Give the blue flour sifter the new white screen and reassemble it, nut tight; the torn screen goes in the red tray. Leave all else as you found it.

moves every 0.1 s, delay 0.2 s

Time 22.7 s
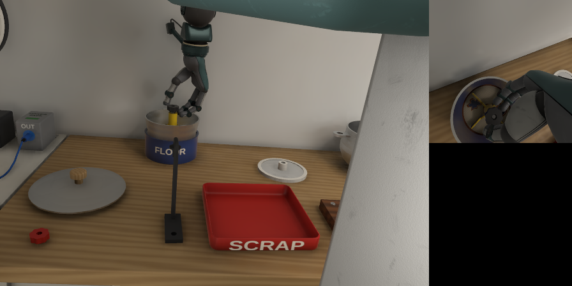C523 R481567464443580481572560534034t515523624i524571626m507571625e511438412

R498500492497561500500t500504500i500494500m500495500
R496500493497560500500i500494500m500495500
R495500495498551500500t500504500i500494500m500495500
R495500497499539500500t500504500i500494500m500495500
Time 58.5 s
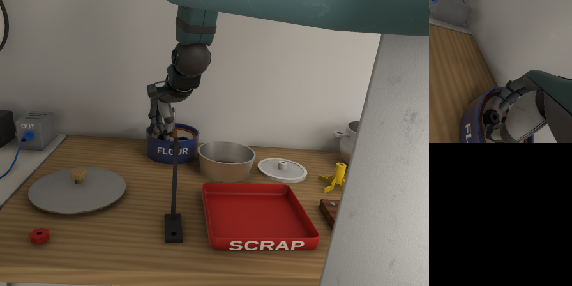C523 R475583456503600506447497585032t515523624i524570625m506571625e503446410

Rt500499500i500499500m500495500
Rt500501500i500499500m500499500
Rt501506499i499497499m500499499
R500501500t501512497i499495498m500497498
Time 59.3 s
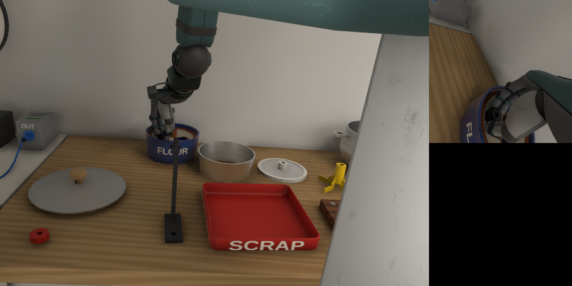C523 R475583456503600506447497585023t515528624i524566625m507565625e503447410

Rt501511497
hold
hold
Rt501512497m499494498
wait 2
R501501499t500508498i499495499m500496499
R501502498t500502500i500499500m500499500
Rt500499500i500501500m500501500
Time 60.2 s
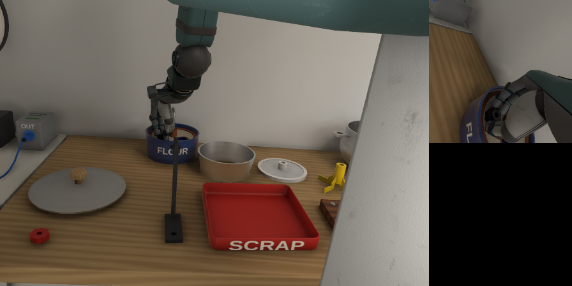C523 R475583456503600506447497585022t515528624i524565626m506565625e503447410

R501502499t500497500i500503500m500504500
Rt500495500i500507500m500506500
Rt500493500i500507500m501507500
Rt500492500i500504499m501504500
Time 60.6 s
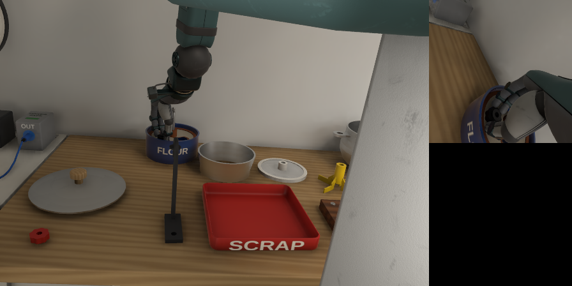C523 R475583456503600506447497585025t515527624i524567626m506567625e503447410

Rt500492500
Rt500491501
hold
Rt501491501
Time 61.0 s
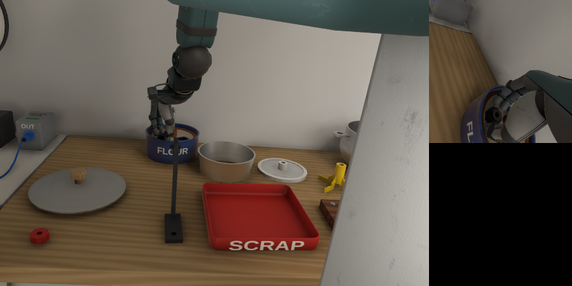C523 R475584456503600506447497585034t514524623i524573625m507573625e503447410

Rt502492501
Rt502499501i500496500m500495500
R500501499t502502501
R499501499t502503501m500495500
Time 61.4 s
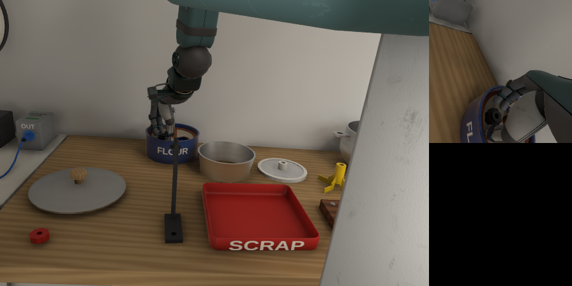C523 R475584456503600506447497585035t514523624i524573625m507573625e503447410

R499501500t502503500i500496500m500495500
Rt502504500m500495500
Rt502505500i500497500m500495500
Rt501500500i500496500m499500500
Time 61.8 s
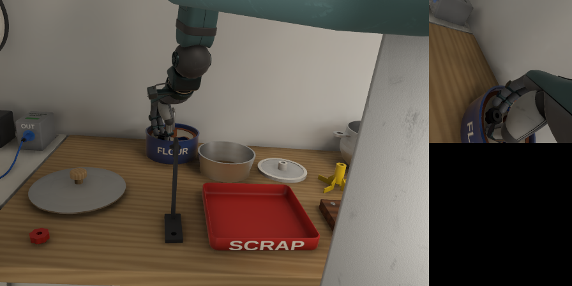C523 R475584456503600505447497585028t513525624i524569625m507567625e503447410

hold
Ri500496501
Rt501504499i499501500m500497499
Rt502509498i499499499m500495498
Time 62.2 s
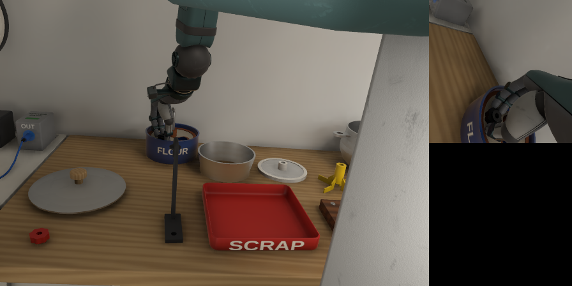C523 R475583456503600505447497585025t514525624i524565625m506566626e503447410

Rt502513497i499497498m500494498
Rt502513497i499495498m500494498
R500500501i499495499
hold
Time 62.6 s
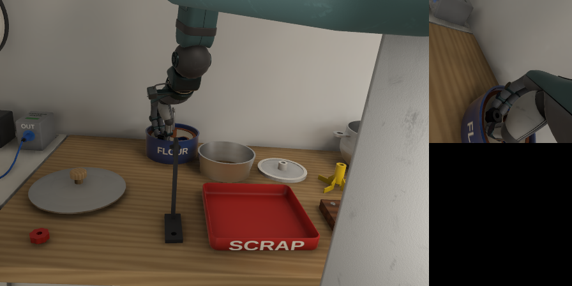C523 R475584456503600505447497585023t514526624i524565625m506565625e503447410

R500499501t501511498
hold
hold
hold
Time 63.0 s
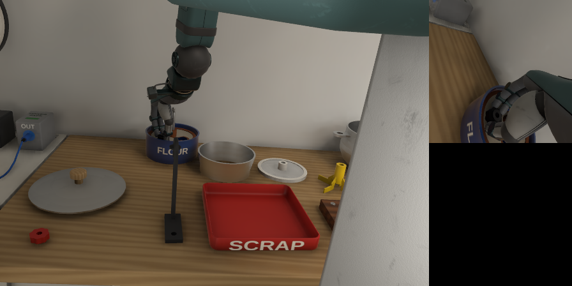C523 R475584456503600505447497585023t515527624i524565625m506564625e503447410

R500499500
R500498500
R500497500
R500495500
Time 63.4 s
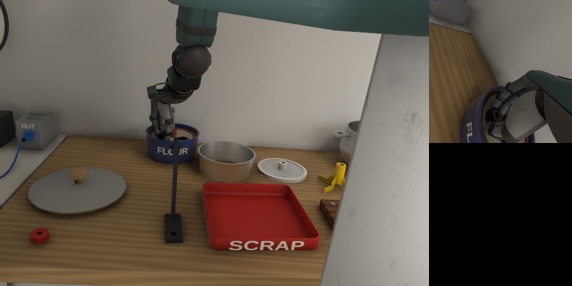C523 R475583456503600506447497585023t515527624i524565625m506565625e503447410

R500493499
R500491499
R500490500
R500493501
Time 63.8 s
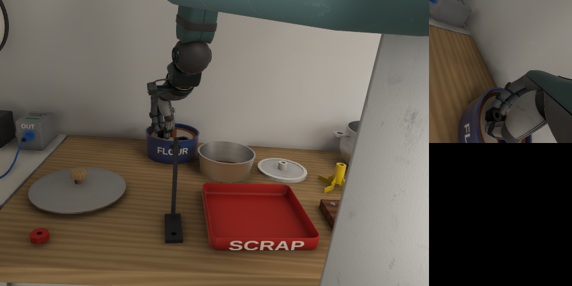C523 R475581456503600506447497585023t515527624i524565625m506565625e503445409

R500497500
Rt499511498
hold
R500498500
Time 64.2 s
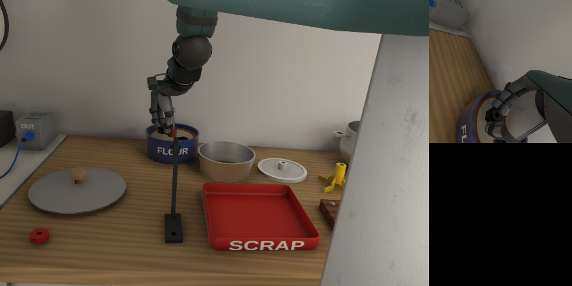C523 R475579456503600506447497585023t515527624i524565625m506565625e503442409

R497489500500503503500
R492479500500506507500
R485477500501509512500
R480481500501512516500
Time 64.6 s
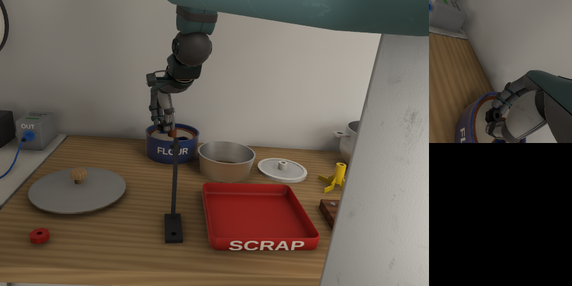C523 R474576456501600506449495586023t513527625i524564625m506565625e503441409

R477488500500514519500
R477493500500514521500
R477497500500513521500
R477500499499511521500
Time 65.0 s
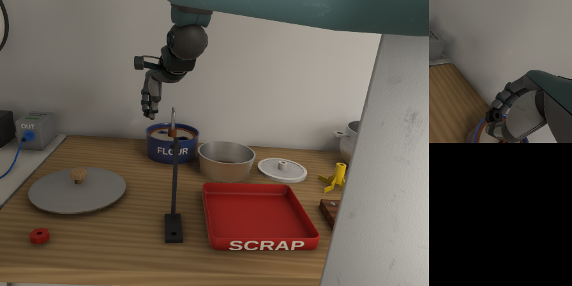C523 R465569457479597509467484593023t513527625i524564625m506565625e501437407

R477502499498511521500
R477505499498510522500
R477507500498510523500
R478509500497509523500
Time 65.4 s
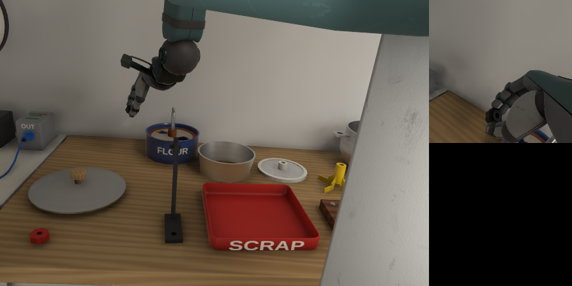C523 R454568457453587514488478597023t513527625i524564625m506565625e497443406

R478511500496508523500
R477513499496507523500
R478517500495506523500
R478520500495505523500t502511497i500496499
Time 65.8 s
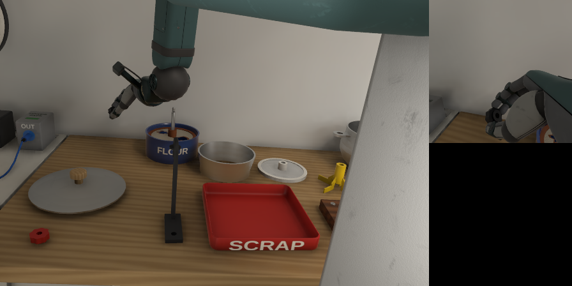C523 R444572458429568518507481598023t513527625i524564625m506565625e493455405

R478526500494505523500
R479531500494504522500
R483533500495503518500
R488532501497502514500
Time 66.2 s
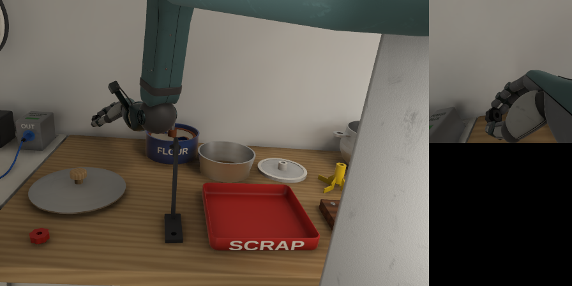C523 R434580458412544520519492598022t514527624i524564625m506565625e491474402

R494526501498501508500
R498520501499501504500
R500515501
R501512500
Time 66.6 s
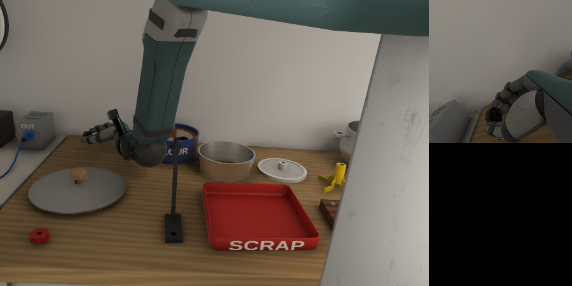C523 R429591458406528521521499598022t514527624i524564625m506565625e493496395

R501508500500500500500
R500505501
R502503501
R503500500
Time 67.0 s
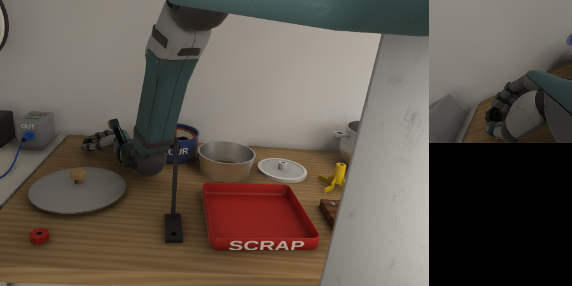C523 R429595458406527521521500598022t514527624i524564625m506565625e496503392

R504500500500500499500
R504500500t500508498i499497499m500495498
Rt500503500i500499500m500498500
R501500499500500500500t500499500i500501500m500501500
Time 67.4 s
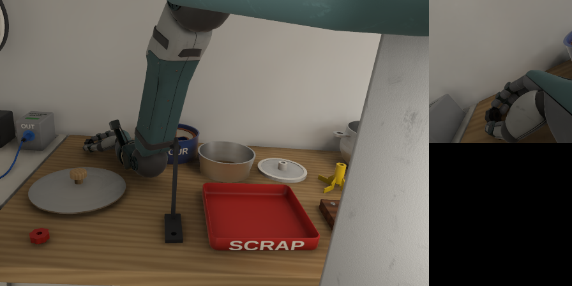C523 R430596458406528521522500598022t515527624i524565625m506565625e496503392

Rt500497500i500503500m500503500
R500500500t500495500i500505500m500505500
Rt500494500i500507500m500507500
Rt500497500i500505500m500505500
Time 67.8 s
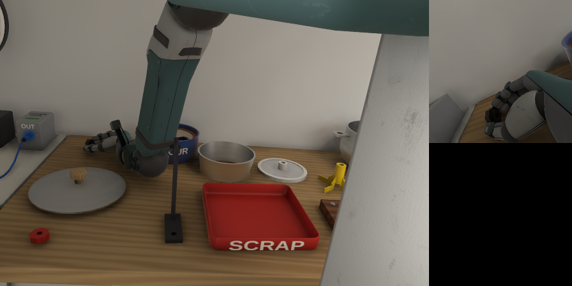C523 R430596458406528521522500598027t515525624i524567625m506567626e496503392

hold
Rt501498500i499502500m500502500
hold
R500499500i500502500
Ri500501500
hold
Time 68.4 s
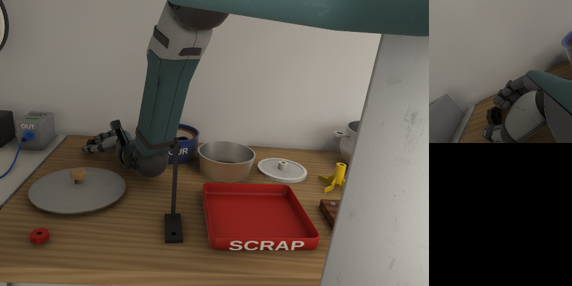C523 R430596458406528521522500598039t515520624i524573625m506574626e496503392

hold
R500488500502499496500
R499477500505498491500
R498475501509496484500
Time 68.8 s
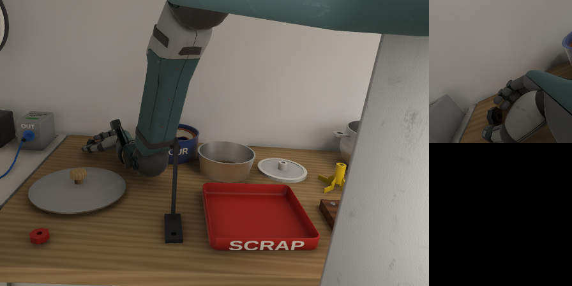C523 R430595458406529521522499598040t515519624i524574625m506574626e496503392

R498482500511494478500
R497487500512492476500
R496491500513491476500
R496494499513490475500
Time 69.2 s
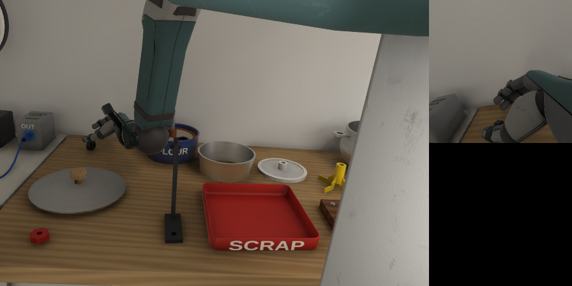C523 R430587458415549519513483598040t515519625i524574625m506574626e492488398

R496494499512489475500
R496494499512489476500
R496494500512488476500
R496495500512487476500
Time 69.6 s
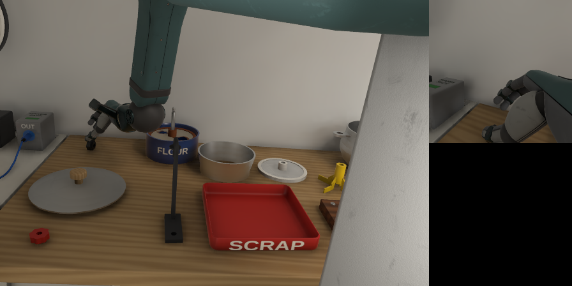C523 R430586458434572519490467594040t515519625i524574625m506574626e489477400

R496496499511487477500
R496497499511486478500
R496498499511485478500t500501500
R496499499511485478500
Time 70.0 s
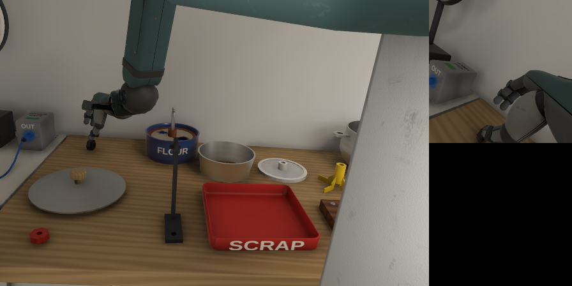C523 R429585458457588521461461584040t515519625i524574625m506574626e488469400

R496500499510484478500i500499500
R496500499510483478500
R497501499511483479500m500499500
R497501499511482480500
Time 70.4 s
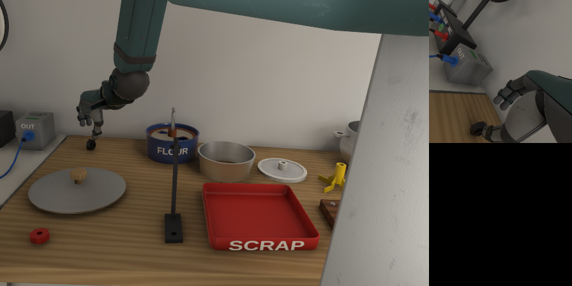C523 R429585458482594527433467567039t515520625i524574625m506574626e486465399

R497501499510482480500
R497501499509482480500
R498502499509482481500
R498502499508484484500
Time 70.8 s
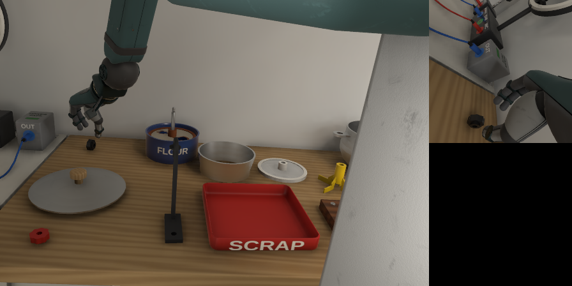C523 R428585459501592538411483543038t515520625i524573625m506573626e484463398

R498501499506488489500
R499500499503493494500
hold
hold
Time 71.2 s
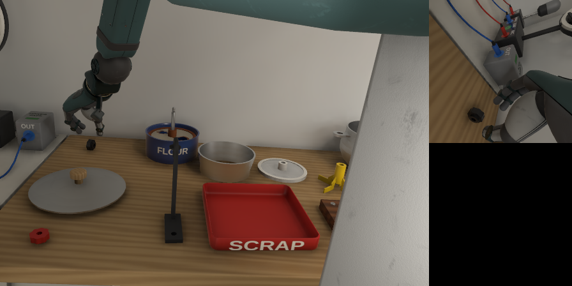C523 R428586459511587548403499523038t515520625i524573625m506573626e483463397

hold
R501506500501499500500
R501512499502498500500
R501515499
R501515499501499500500t500505500i500495500m500494500
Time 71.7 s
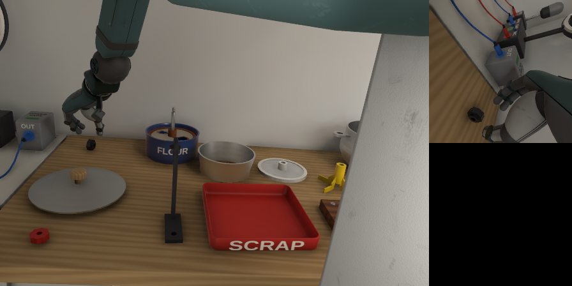C523 R428586459511587549402500522038t515520625i524573625m506573626e483464397

R500514500
R500513500t500505500i500495500m500494500
R500508500t500505500i500495500m500494500
Rt500504500i500495500m500494500
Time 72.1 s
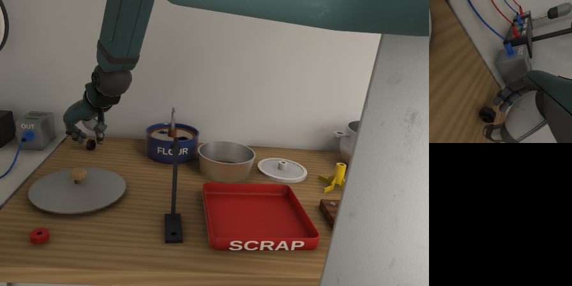C523 R428592458510586551402500520031t516523625i524570625m506569626e484470396

R500500500t499504500i500495500m500494500
Rt499505500i500495500m500494499
Rt500505500i500495500m500494499
Rt500505500i500495500m500494500
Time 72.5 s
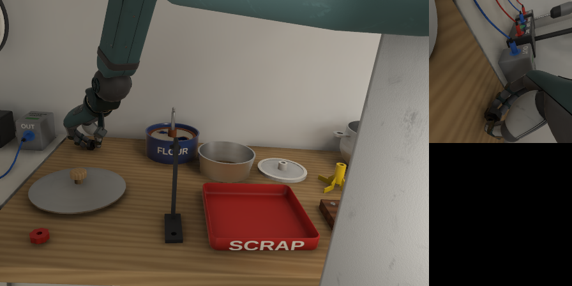C523 R428594458510586551402500520020t515528625i524564625m506562626e484472396

Rt500503500i500495500m500495500
Rt500500499i500495500m500501500
R501499500500501501500t500504499i500499500m500498499
R503491500499504504500t501510498i499498499m500496498
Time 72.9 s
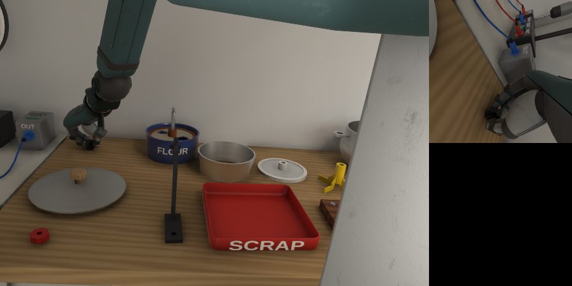C523 R428594458510586551402500520012t515531625i524559626m506557626e484472396

R505483499498508509500t501514496i499497498m500493497
R507482499496513515500t501514496i499495498m499493497
R510488498495516520500i499494498m499492497
R512494498494517523500t500511497i499495499
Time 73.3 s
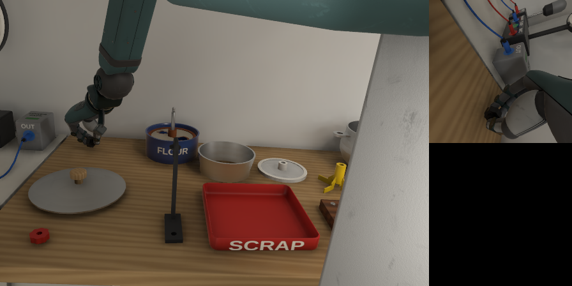C523 R429591458508587549403494525010t515533625i524558626m507557626e484469397

R512497498494517524500t500510497i499496499
R512502498494516524500t500511497
R512506498494514524500t500513496m500491496
R511510497494512522500
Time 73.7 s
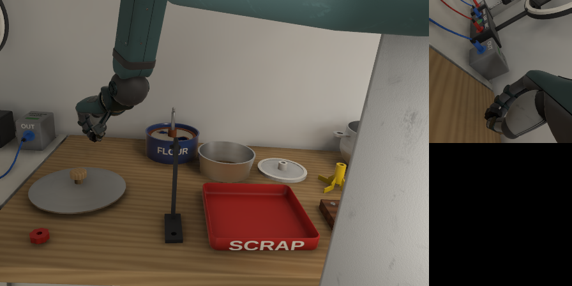C523 R432588457491590543418469548009t516533624i523557625m506557626e485467398

R509512498495509518500t500511497m500492497
R506513499497506512500t500509498i500497499m499493497
R504512500499503507500t500507498i500498499m499495497
R502507500t500503499i500499500m500498499
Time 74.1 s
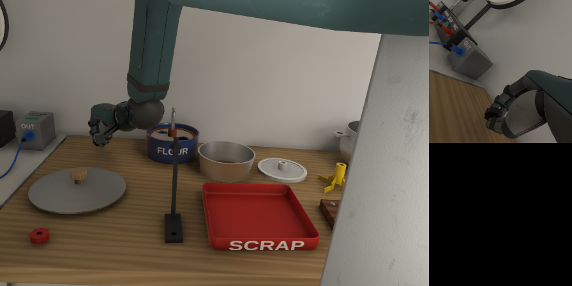C523 R436591455471587540440451563009t516533624i523557625m507557626e488475399

Rt500499500i500501500m500501500
Rt500497500i500503500m500503500
Rt500496500i500505500m500505500
Rt500492499i500510500m500512499
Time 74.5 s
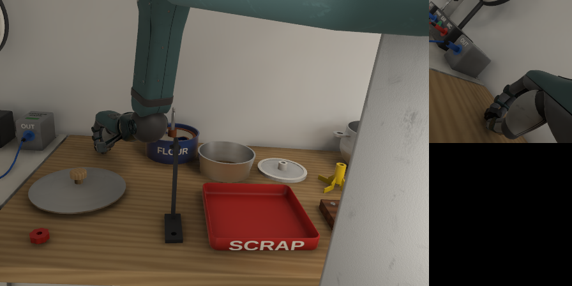C523 R437594455466585540445448565011t515532625i524557626m507558626e489480399

Rt500495499i500508500m500509499
Rt500498500m500505500
hold
Rm500499500
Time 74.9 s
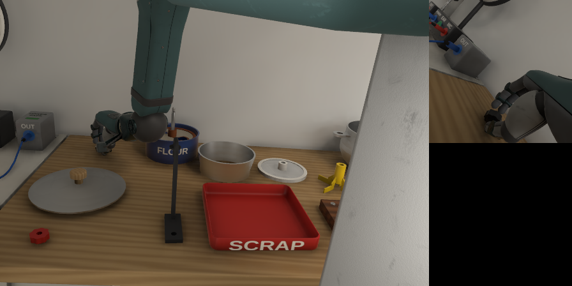C523 R437594455466585540445448565026t515526624i524566625m507567625e489479399

Rt500496500i500504500m499503499
R500499500t500495500
R500497500t500493500i500505500m500505500
R500492500t500492500i500504500m500505500
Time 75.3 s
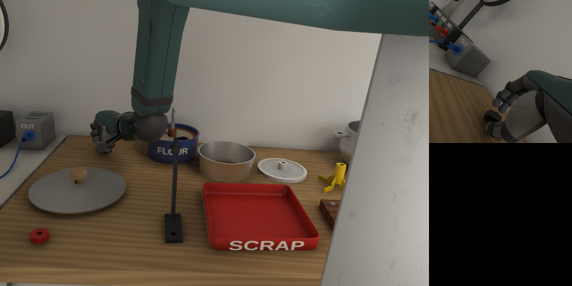C523 R437594455466585540445448565027t515526624i524568625m507568625e489479399

R500488500
R500482500t500499500m500502500
R500480500
R500485500
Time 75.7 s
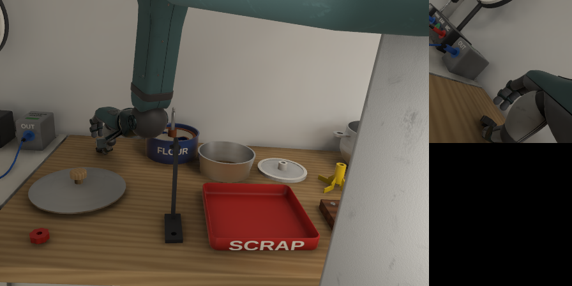C523 R437591455466585540445448565041t515518624i524574625m506574625e489476399

hold
hold
hold
R501487501
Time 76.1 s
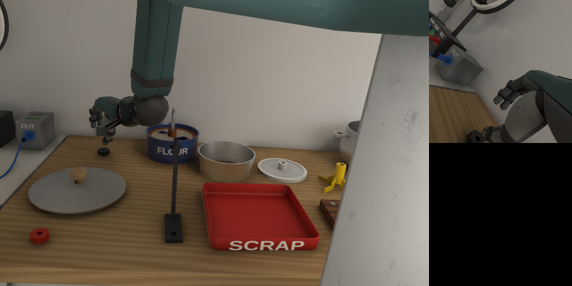C523 R436585455466585540445448565041t515519624i524574625m506575625e488470400

R504471501499501499500t500501500
R510454503497502497500
R519446505494503495500t500502500i500499500
R532445510490506493500t500501500m500499500
